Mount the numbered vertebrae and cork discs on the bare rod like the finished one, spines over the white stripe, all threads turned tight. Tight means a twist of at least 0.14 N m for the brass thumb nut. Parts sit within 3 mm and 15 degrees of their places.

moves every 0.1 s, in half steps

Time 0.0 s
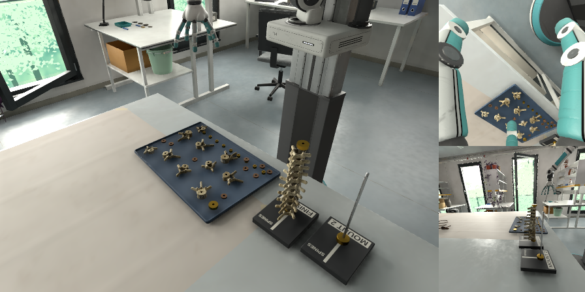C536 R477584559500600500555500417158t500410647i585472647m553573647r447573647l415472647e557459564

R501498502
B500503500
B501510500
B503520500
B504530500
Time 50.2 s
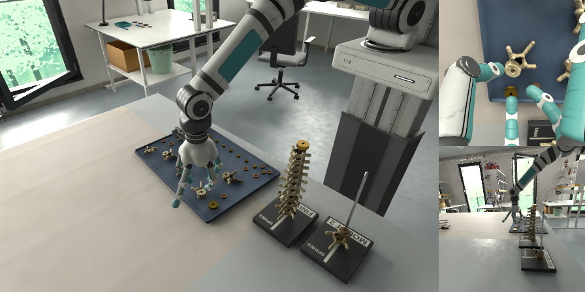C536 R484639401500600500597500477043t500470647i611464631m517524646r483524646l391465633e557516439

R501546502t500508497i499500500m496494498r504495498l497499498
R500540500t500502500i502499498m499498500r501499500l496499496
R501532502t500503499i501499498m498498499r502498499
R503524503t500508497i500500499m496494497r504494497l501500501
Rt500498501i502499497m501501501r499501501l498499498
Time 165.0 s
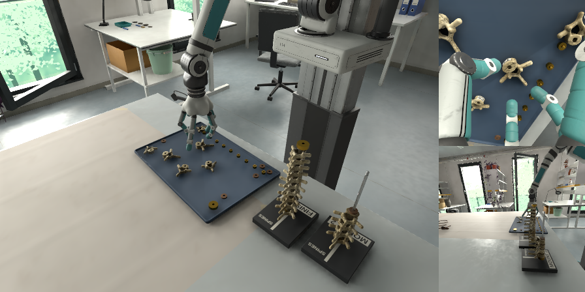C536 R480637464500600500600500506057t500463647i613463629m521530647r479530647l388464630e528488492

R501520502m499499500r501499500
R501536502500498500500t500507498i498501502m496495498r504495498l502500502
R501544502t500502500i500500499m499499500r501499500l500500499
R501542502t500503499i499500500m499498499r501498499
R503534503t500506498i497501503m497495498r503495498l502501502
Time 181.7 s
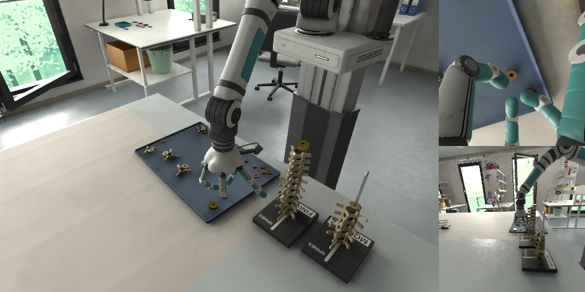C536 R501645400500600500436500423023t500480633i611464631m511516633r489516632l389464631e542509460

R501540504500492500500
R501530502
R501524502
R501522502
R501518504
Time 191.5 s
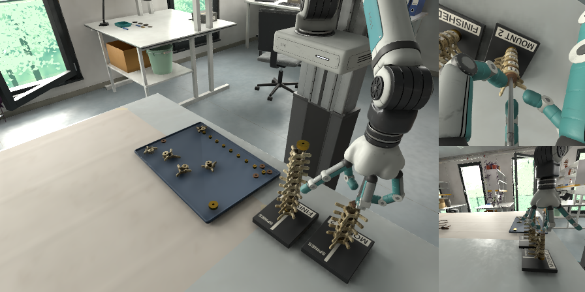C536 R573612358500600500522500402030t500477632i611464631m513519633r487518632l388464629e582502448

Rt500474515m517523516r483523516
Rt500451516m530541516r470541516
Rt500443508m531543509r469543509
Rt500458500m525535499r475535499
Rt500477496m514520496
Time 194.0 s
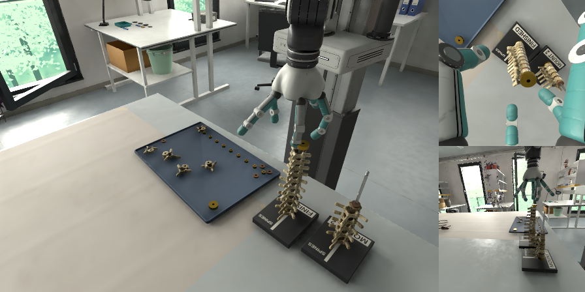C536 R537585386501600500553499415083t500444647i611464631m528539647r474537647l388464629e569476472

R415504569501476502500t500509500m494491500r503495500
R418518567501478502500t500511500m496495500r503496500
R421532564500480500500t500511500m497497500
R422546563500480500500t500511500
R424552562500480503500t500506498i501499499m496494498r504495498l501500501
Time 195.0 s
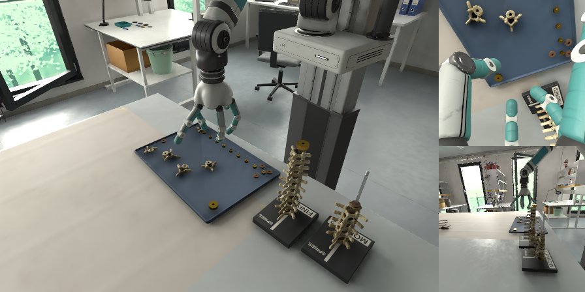C536 R493607419501600500582499442056t500463646i612463630m521529647r479529647l387464629e547481479

R425552560498480501500l500500501
R425552560500480500500
R427552562501482502500
R427554559500482503500
R427552559498480501500l498499498
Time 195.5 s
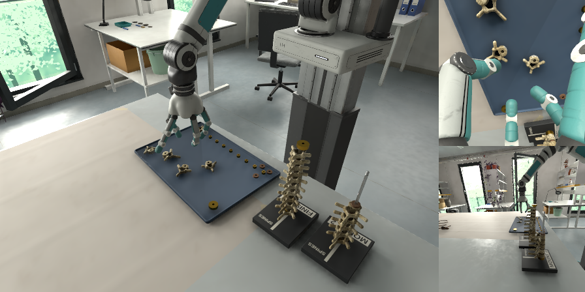C536 R475620433501600500590499457056t500464647i612463630m521529647r479529647l389464631e532491482

R430550559500480500500l498499498
R433548557501482502500
R442542549500484503500
R453534540498488501500
R463524531498490501500
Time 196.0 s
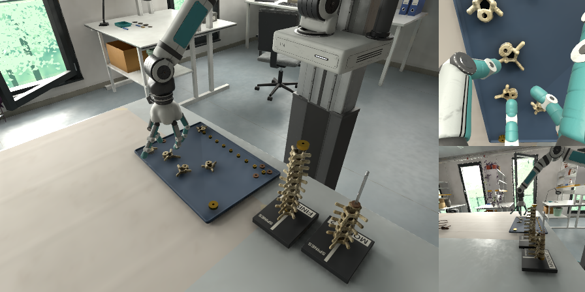C536 R457634447501600500596499473056t500464647i612463630m521529647r479529647l387463629e521503487

R474518522
R486508512501496502500
R497500505
R503498503500500500500
hold
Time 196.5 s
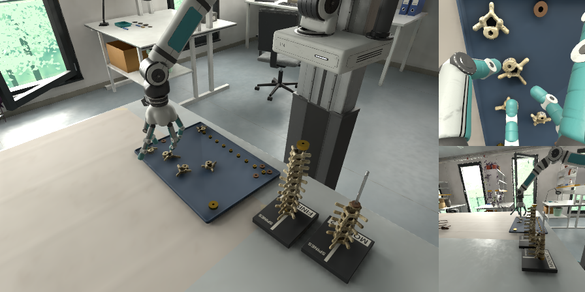C536 R452637451500600500597500477056t500464647i612463630m521529647r479529647l387463629e518506488

R501502502t500502500m499499500r502498500
R501520502t500501500r501499500
R503538503t500506498i499500500m497496498r504496498l501500501
R501544504t500501500i500500499m499499500r501499500
R500538503t500502500m499499500r501498500
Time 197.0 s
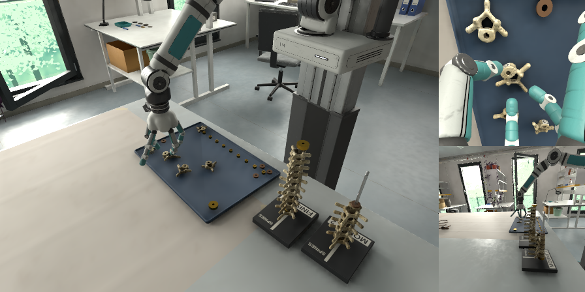C536 R452644451501600500597499477049t500468646i610464632m519527646r481526646l387463629e517511487

R503532503t500506498i501500499m497495498r503495498l502501502
R503524503t500501500i504499496m499499500r500499500l500500499
Rt500504499i503499497m498497499r502497499l501500500
R501502502t500497502i502499498m501502502r499502502l498500498
Rt500499501i504499496m500501501r500501501
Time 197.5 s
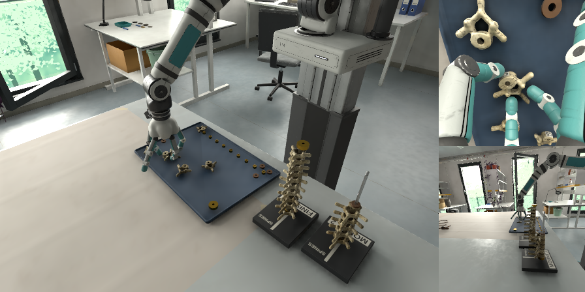C536 R452650451500600500597500477045t500470646i608465633m518525646r482524646l388464629e515515486

Rt500502501m499498501r502498501
Rt500507500m496494500r503496500
Rt500505500
Rt500505500m497496500r503496500
Rt500504500m497496500r503496500
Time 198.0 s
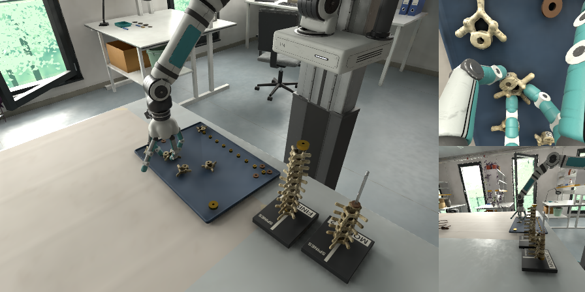C536 R452650451500600500597500477034t500475646i609465633m515520647r485521647l387464629e515515486

Rt500502499m499498499r501498499l501500501
Rt500509496i502499498m495493496r505493496l504501504
Rt500515492i499500501m492489493r508489493l506501505
Rt500515492i496501503l506502505
Ri495502504m492489494r508489494l506502505
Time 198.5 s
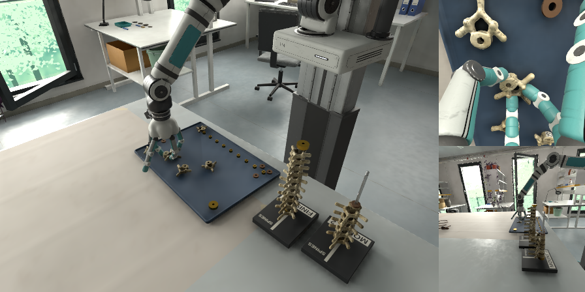C536 R452650451500600500597500477030t500478645i606466635m514519646r486519646l393465634e515515486

Ri494502504l506502505
Rt500514493i494502504m491489494r508488493l506502505
Ri494502504l506502504
Ri493502504l506502504
Ri493502504l506502504
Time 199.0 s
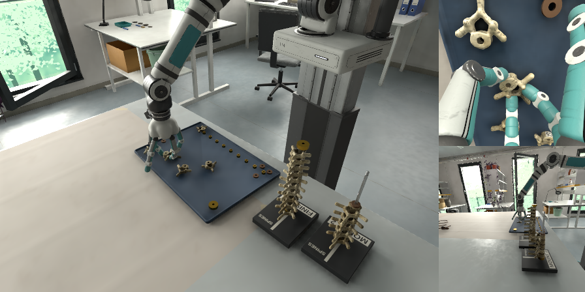C536 R452650451500600500597500477029t500478646i597469641m513518646r486519646l401468640e515515486

Rm492489494l507502504
Ri495502503m492490494r508489494
hold
Rt500513493i497501501l503501502
Rl503501502
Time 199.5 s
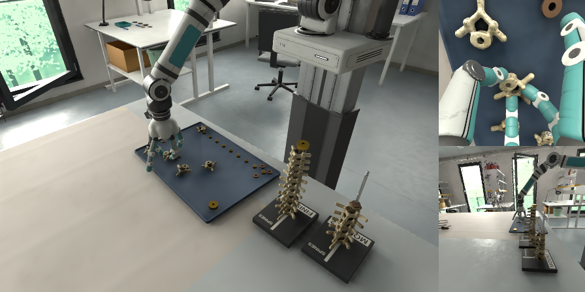C536 R452650451500600500597500477030t500478645i590471645m513518646r486519646l407470644e515515486

R501496502
R501490502i499500500l501500500
R504478499
R510466494t500513494
R520452486l501501500
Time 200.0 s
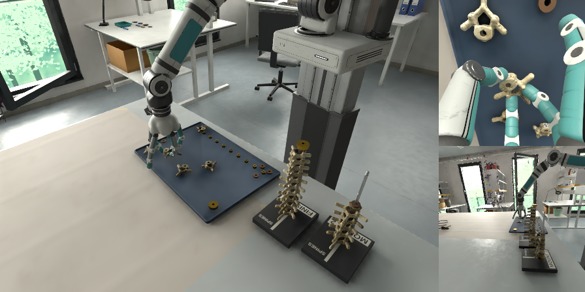C536 R453645450500600500597500477030t500478646i589471645m513518646r486519646l409470644e517512486

R527440480l502501501
R538432471500506500500
R553432461500516500500
R565438450500524500500t500512494m493491495r507490495
R571444445500528500500
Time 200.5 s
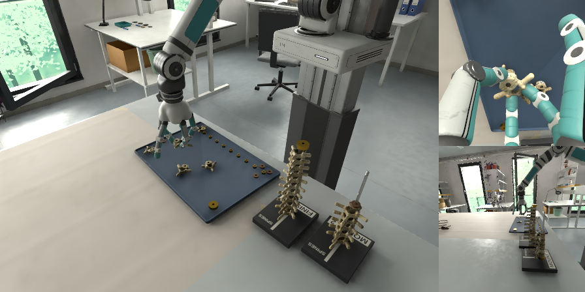C536 R467628439500600500593500464030t500478646i589471645m513518646r486519646l411471645e527497483

R573448444499530498500
R573448444499532498500t500511494
R571448445502532499500r507491495
R571448445500532500500
R573450444499532498500t500511495
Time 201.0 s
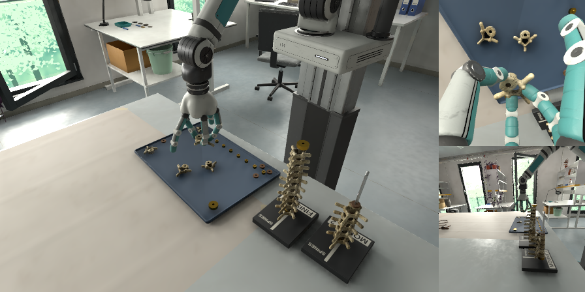C536 R487614423499600500578501438030t500478646i589471645m513518646r486519646l411471645e540486479

R573448444499530498500
R573448444499530498500
R573448444499532498500
R573448444500532500500
R573448444500532500500
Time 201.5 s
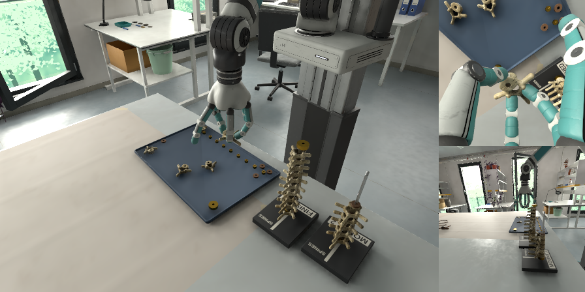C536 R507601407499600500557501418030t500478646i589471645m513518646r486519646l411471645e553479476

R573448444499532498500
R571448445499530498500
R573450447499530498500
R574450445499532498500
R576456444500532500500
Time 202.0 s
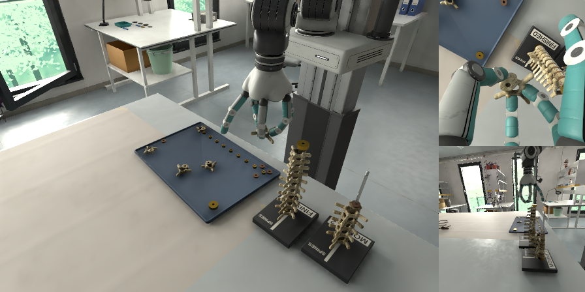C536 R526587391500600500530500405030t500478646i589471645m513518646r486519646l411471645e564476473

R578466440500532500500m494492495r506491495
R581480437499534498500
R582492436499534498500
R582500436499532498500
R582502436499532498500
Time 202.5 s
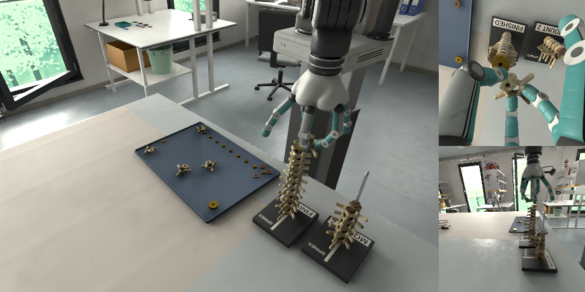C536 R549584373500600500499500400030t500478646i589471645m513518646r486519646l411471645e572481465

R580504440500532500500
R577504443500532500500
R568504450499528498500
R556502458499522498500
R545500467497518500500
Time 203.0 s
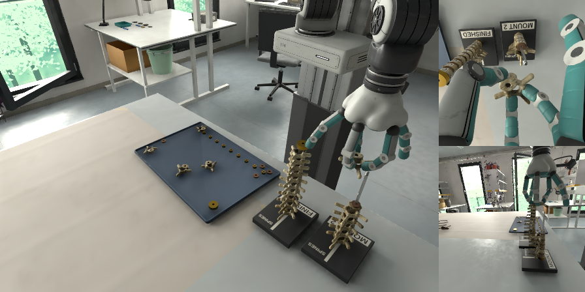C536 R567586358500600501474501403030t500478646i589471645m513518646r486519646l411471645e579491455

R535500476497514500500
R522500486500508500500
R510500497500504500500
hold
hold
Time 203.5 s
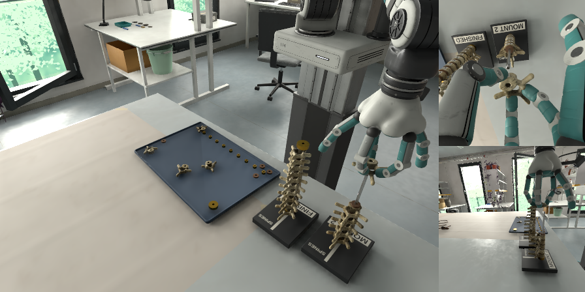C536 R571586355500600500468500405030t500478646i589471645m513518646r486519646l411471645e582494453

hold
hold
R506508508500502500500
R510520512500504500500
R509518511500508500500
R502510506500514500500
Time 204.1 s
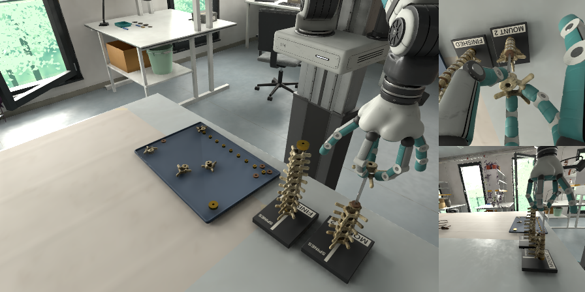C536 R572590356500600500465500406030t500478646i589471645m513518646r486519646l411471645e582494453

R498506504500524500500
R497504505500532500500
R497502505497536500500
R500502506497536500500
R500502506500534500500
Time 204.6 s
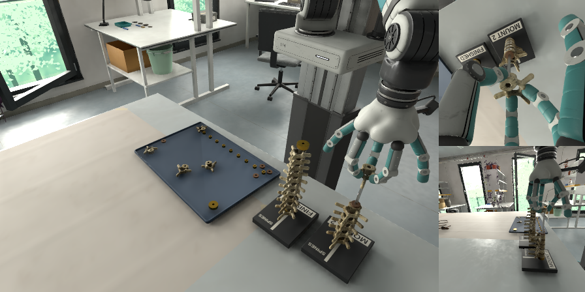C536 R572591356500600499440500420030t500478646i589471645m513518646r486519646l411471645e582494453

R498504504500530500500
R500502503500518500500
hold
R501498504
R501498504500500500500
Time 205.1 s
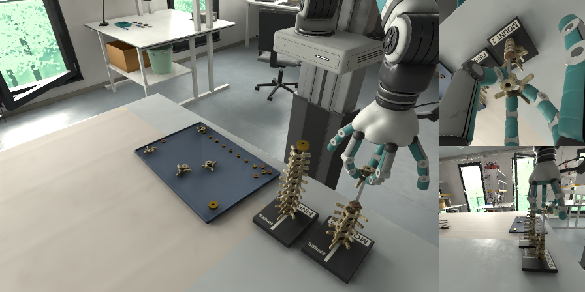C536 R572592356500600500429500430030t500478646i589471645m513518646r486519646l411471645e582494452

R501500504
R500516503
R500534503
R500552503
R500562503
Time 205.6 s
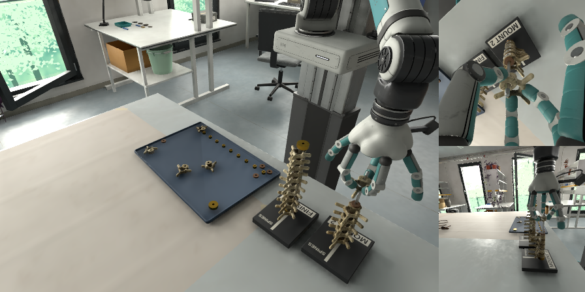C536 R572601356500600500429500430030t500477646i589471645m513518646r486519646l411471645e581498451

R501564504
R501556504
R501544504
R501530504
R500512503
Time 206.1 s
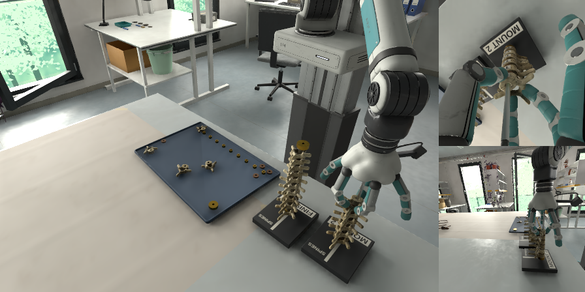C536 R572614357500600500429500430030t500477646i589471645m513518646r486519646l411471645e581504447

R500502503
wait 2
Rt499510495i501500500m495494497r506493496l499500499
Rt500494503i506498497m504506503r497505502l494498497
Rt500469507i512496493m519527507r483524506l487496492
Rt500446504i517495489m529540505r472539505l483494490
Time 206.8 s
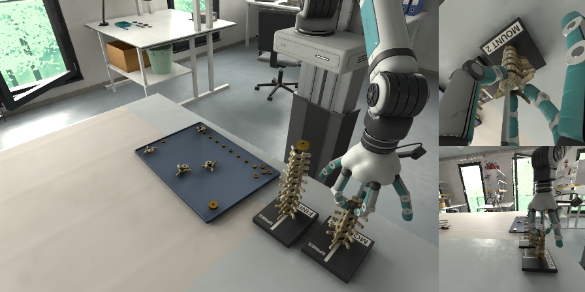C536 R571614356500600500429500430043t500470649i594469643m517524649r483524648l406470643e581504447

Rt500445500i514495491m531543500r469543501
Rt500465496i511496492r479529497l488496491
Rt500480495i507498494m515521494r484522494l493498494
Rt500489496i506498495
Rl497499497
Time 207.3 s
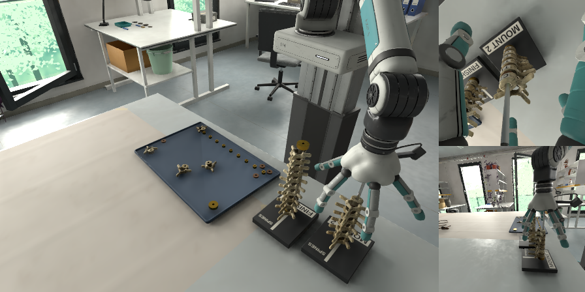C536 R571615356500600500429500430158t500412648i611464631m551570648r449570648l389464631e581504447

Rl498499498
R501496504t500503500m500500499r500500499
R501486504t500509500m498497500r502497500
R503470503t500512500m496494500r505494500
R503456503t500511500m494492500r506492500
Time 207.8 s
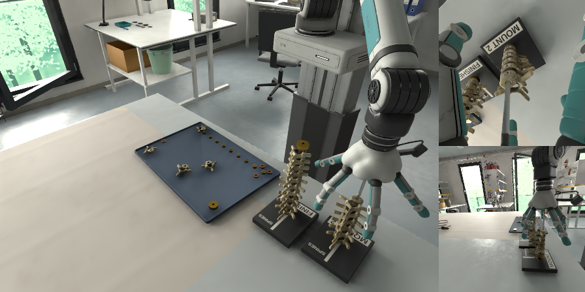C536 R572612356500600500429500430154t500417647i613463629m550570647r450570647l388463630e581503448

R500448503t500509500m494491500r506491500
R500440503t500506500m494491500r506491500
R500432503t500505500m494492500r506491500
R501426504t500504500m494492500r506491500
R500420506t500505500m494492500r506491500
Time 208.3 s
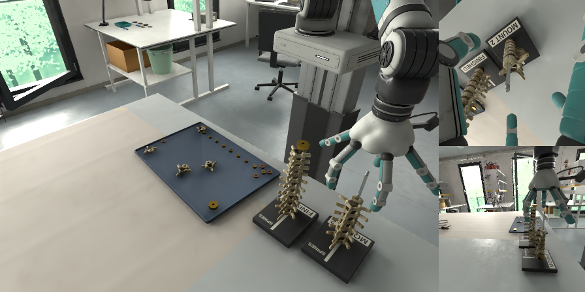C536 R572598356500600500429500430127t500428647i613463629m542558647r458557647l387463629e582496452

R493422514500504500500t500506500m494491500r507491500
R485432526500510500500t500507500m494491500r507491500
R475456542500518500500t500508500m494491500r507491500
R464482557500524500500t500508500m493491500r507491500
R458496565500526500500t500508500m493491500r507491500
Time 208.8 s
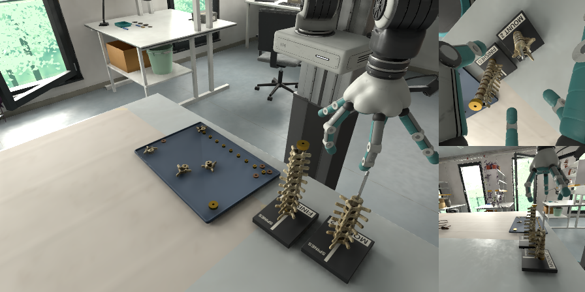C536 R566582364500600500421500439097t500438647i613463629m532544647r468543647l387463629e580484460

R458500565500528500500t500508500m493490498r507490497
R458498565500528500500t500508500m493490494r507490493
R459498566501528502500t500509499m493490490r507490489
R459498566501528502500t500510500m493491489r506491488
R459498566500526500500t500511496m494492491r506492492
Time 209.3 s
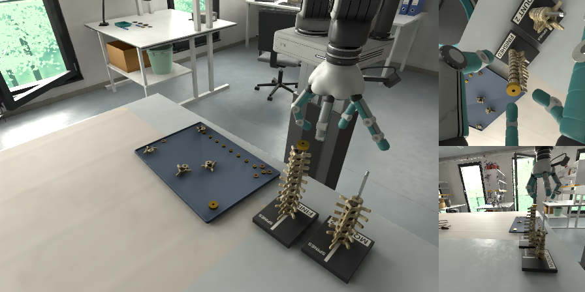C536 R554582381500600500408499462064t500451647i613463629m521529638r479528637l387463629e576474471

R458498565500526500500t500512492m494492495r506492496
R458498565502528499500t500511489m494491498r507491499
R458498565502528499500t500511489m496495499r504495499
R459498566501528502500t500510493m496495499r503495499
R459498566501528502500t500509496m497496499r502497499
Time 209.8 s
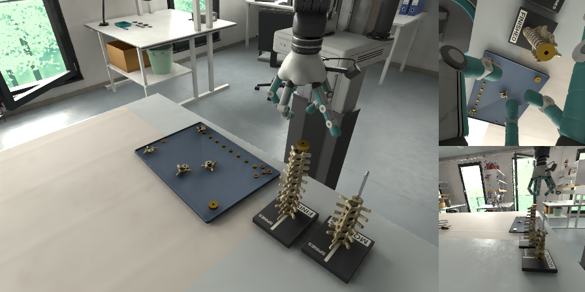C536 R543582398500600500401500487036t500469634i613463629m514520633r486519633l387463629e573468482

R458498565500526500500t500507499r502497500
R458498565500526500500t500506500
R459500563500528500500t500505500
R461510562500528500500t500501500
R462526561501524502500t500503498i498501502m498497498r502497498l501500501
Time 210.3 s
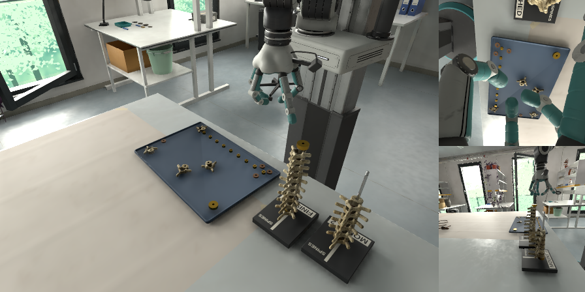C536 R531583415500600500401500513025t500478633i613463629m512516632r488516633l387463629e570464490

R471546546501518502500t500502500i499500500m500499500r501500500l500500499
R482564528500512500500t500502499i499500501m499499499r501499499l500501500
R493576514t500503499i497501502m498498499r502498499l502501502
R498580507t500501501i501500499m500501501r499501501l498499498
R501580504r499501501l496499496
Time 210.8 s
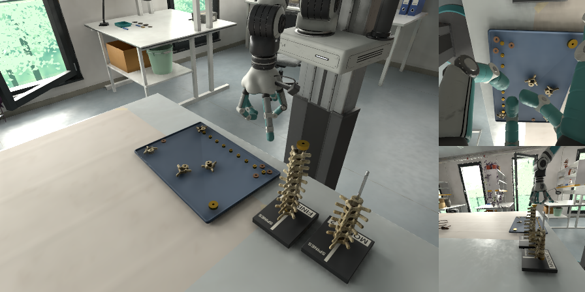C536 R527601422500600500403500523020t500481631i610464631m510514631r490514631l391465632e564468485

R501578504l496499496
R501576504l497499497
R501578504l497499497
R501576502
R501574502
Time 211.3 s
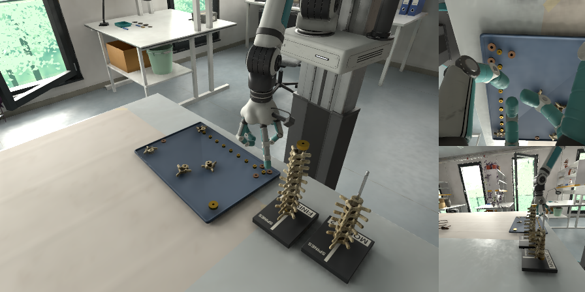C536 R527621422500600501403500523022t500481633i612463629m511516632r489515633l389464631e558478474

R500566503
R501558504
R501550504
R501542502
R501532502
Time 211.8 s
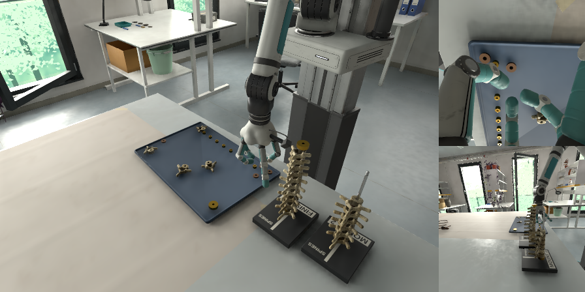C536 R527639422500600500403500523022t500481633i612463629m511516632r489515633l389464631e553488466

R501524504
R501514504
hold
hold
hold
R500516503
